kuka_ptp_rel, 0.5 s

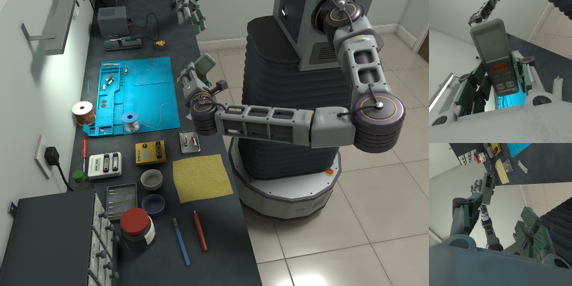R joints 46 69 -48 125 -47 49 -109, 445 -78 986, -1 94 -33, -66 -26 -70, 72. L joints 64 81 -78 111 -12 58 -147, 475 197 951, 0 -99 -15, -66 11 -74, 49. Torso joints 231. Camera 565 1044 1573, -12 -66 -74, -98 18 0

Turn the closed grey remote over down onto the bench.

R: PTP_REL {A1 -0.06, A2 0.25, A3 0.12, A4 0.10, A5 0.24, A6 0.04, A7 -0.14}
L: PTP_REL {A1 6.82, A2 1.64, A3 1.68, A4 2.49, A5 -22.18, A6 3.42, A7 19.41}
L: GRIP(39.7)
